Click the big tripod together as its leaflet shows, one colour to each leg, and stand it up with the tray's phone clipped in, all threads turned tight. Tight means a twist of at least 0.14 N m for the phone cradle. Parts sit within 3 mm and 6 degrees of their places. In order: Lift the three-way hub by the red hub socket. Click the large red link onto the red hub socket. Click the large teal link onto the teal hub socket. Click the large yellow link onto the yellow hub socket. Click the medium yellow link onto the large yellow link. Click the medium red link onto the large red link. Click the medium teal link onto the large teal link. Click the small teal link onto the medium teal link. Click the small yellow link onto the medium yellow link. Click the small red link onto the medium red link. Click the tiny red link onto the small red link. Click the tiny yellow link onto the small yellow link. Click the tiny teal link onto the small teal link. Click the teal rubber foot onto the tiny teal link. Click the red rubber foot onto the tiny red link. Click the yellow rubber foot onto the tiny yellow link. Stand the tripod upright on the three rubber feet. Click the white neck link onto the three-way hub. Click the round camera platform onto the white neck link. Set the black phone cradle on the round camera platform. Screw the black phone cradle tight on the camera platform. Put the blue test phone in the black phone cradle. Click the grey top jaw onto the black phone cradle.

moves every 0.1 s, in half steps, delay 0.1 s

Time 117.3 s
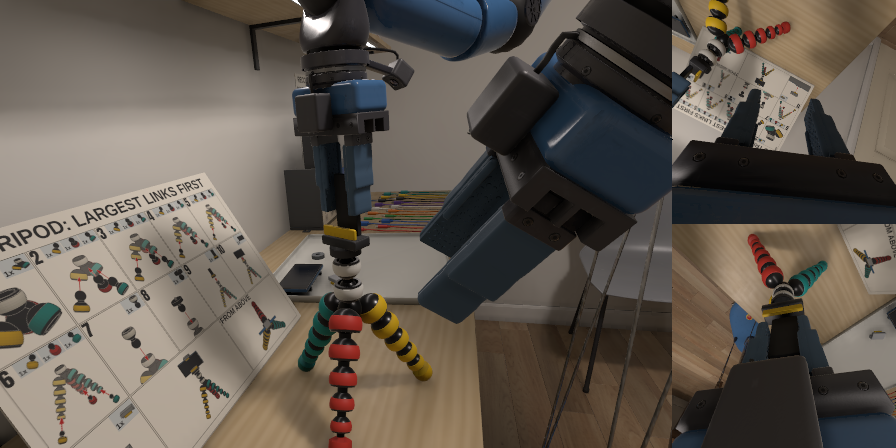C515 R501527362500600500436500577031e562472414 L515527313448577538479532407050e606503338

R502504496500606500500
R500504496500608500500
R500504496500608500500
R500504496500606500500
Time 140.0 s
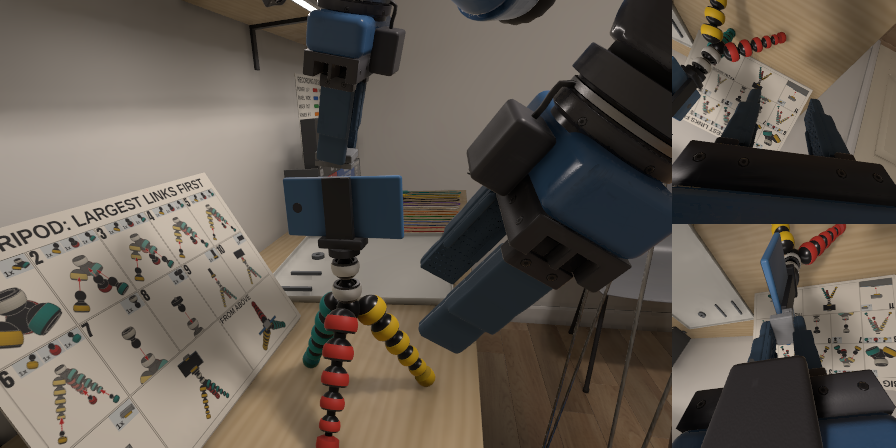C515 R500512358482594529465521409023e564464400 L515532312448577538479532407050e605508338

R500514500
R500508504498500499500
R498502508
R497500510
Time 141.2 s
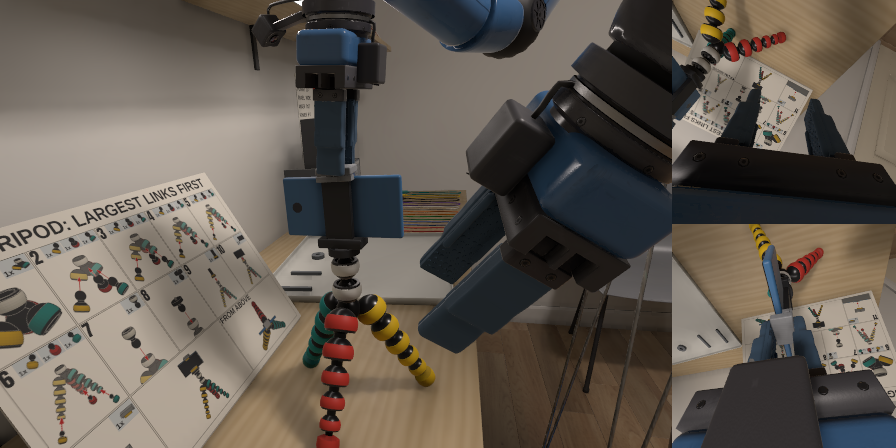C515 R499516361491599504466501406023e563474410 L515532313448577538479532407050e605508338

R503514495
R504520497
R503524499
R500524500
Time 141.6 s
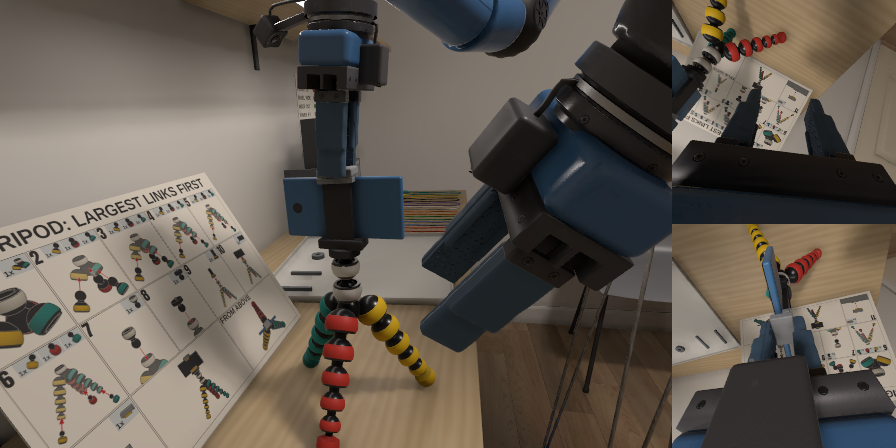C515 R500516360490599504466501406023e563474410 L515532313448577538479532407050e605508338

R501524498
hold
hold
R503514499
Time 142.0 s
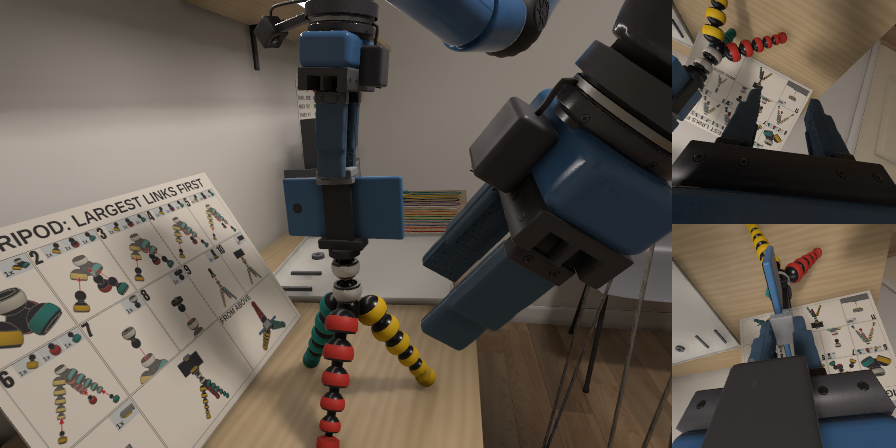C515 R499516360489599505466501406023e563474410 L515532313448577538479532407050e605508338

R503506499499500497516
R501504498
hold
hold
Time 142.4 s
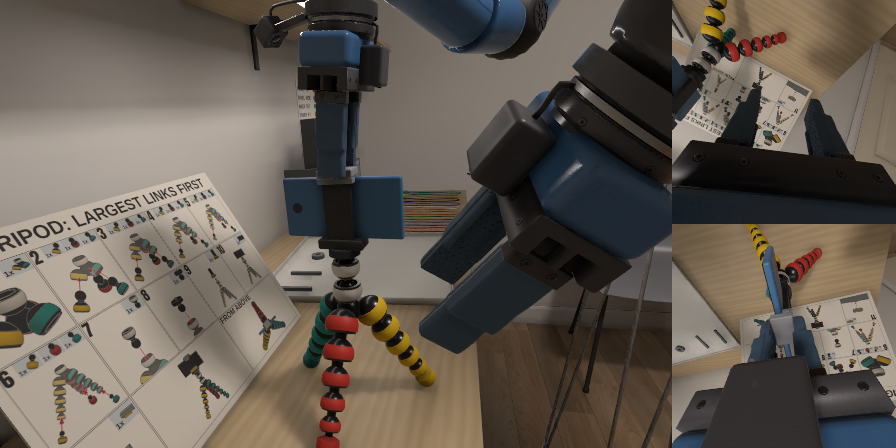C515 R499516360490599505466501406027e563474410 L515532313448577538479532407050e605508338

R502496501
R504478500
R505462504497500501500
R498468530491500509500
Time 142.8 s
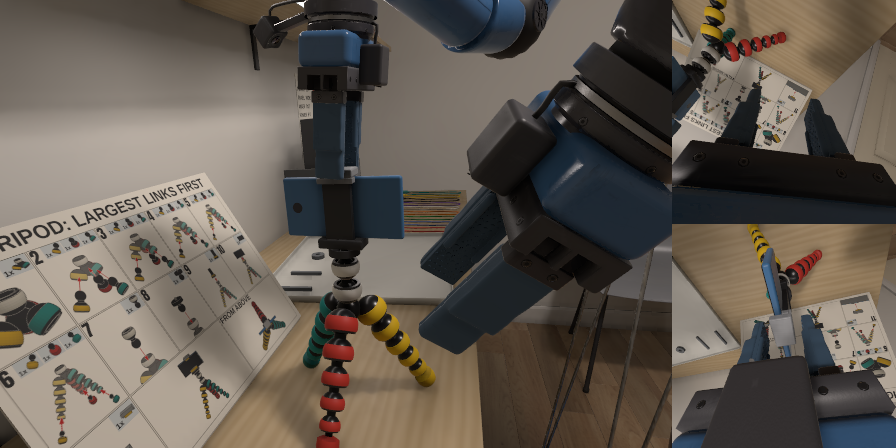C515 R500515360491599504466501406039e563474410 L515532312448577538479532407050e605508338

R492484561482498518500
R492498585481498520500
R493512606486500515500
R492526616491502509500
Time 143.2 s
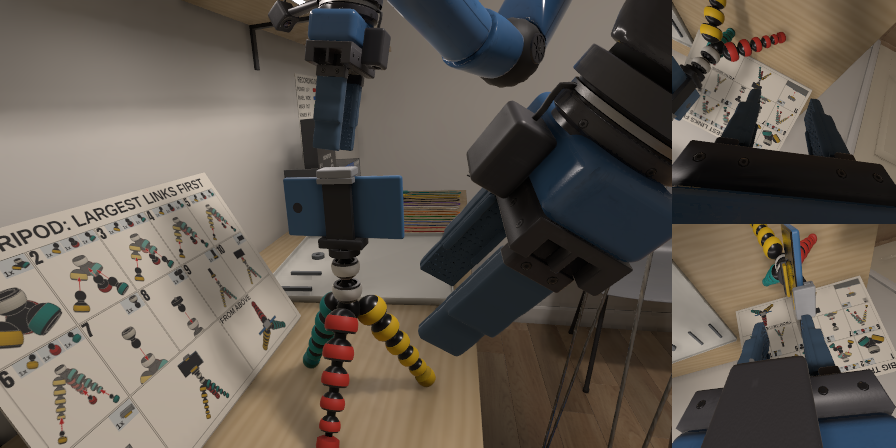C515 R499511374478597492467485407039e570490425 L515532312448577538479532407050e605508338

R490534615495502506500
R490532598497500505500
R493524570499500506500
R498514541499500506500
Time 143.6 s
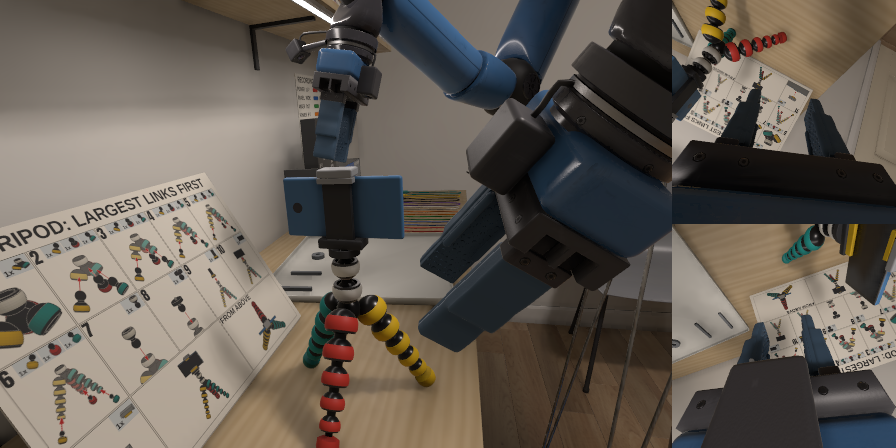C515 R497517396474596488468480408039e575497436 L515532313448577538479532407050e605508338

R500506518
hold
hold
hold
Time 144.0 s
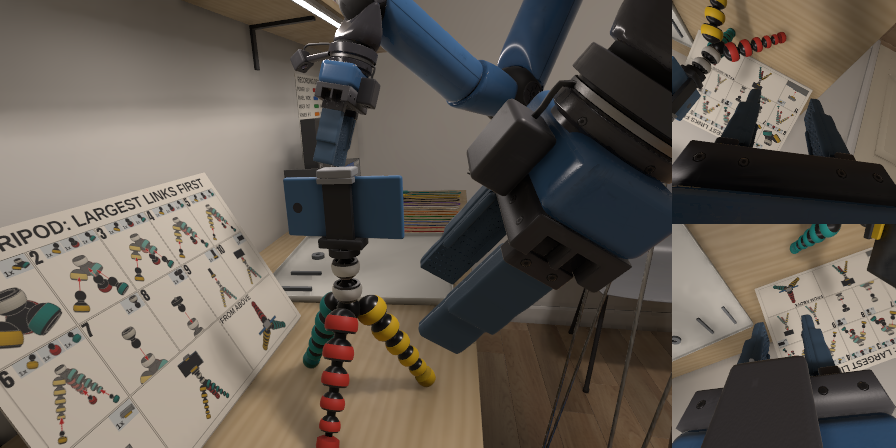C515 R496519401471595488468478408039e577499440 L515532312448577538479532407050e605508338

hold
hold
hold
hold
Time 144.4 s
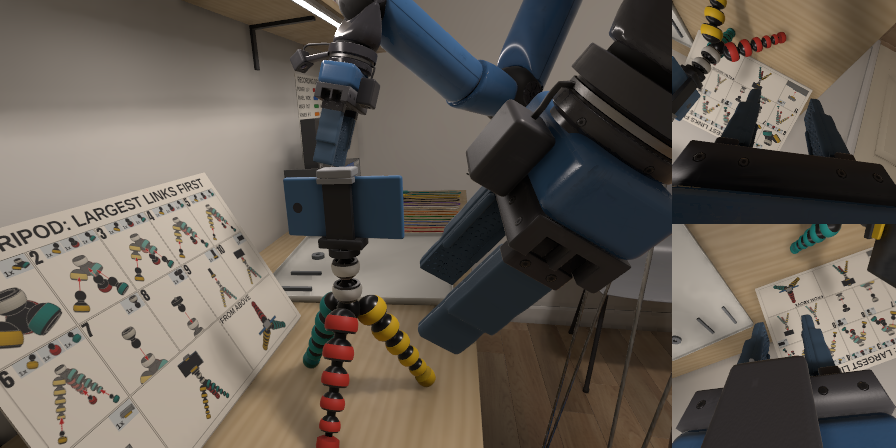C515 R496519401471595488468479408039e577499440 L515532312448577538479532407050e605508338

hold
hold
hold
hold
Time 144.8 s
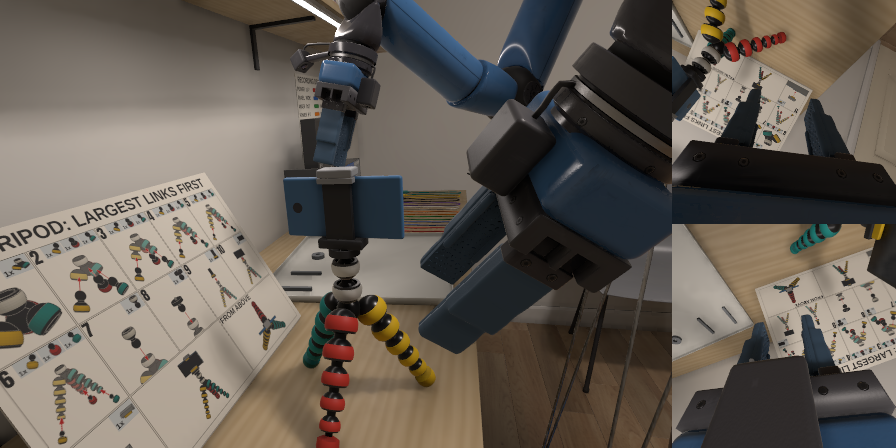C515 R496519401471595488468479408039e577499440 L515532312448577538479532407050e605508338

done
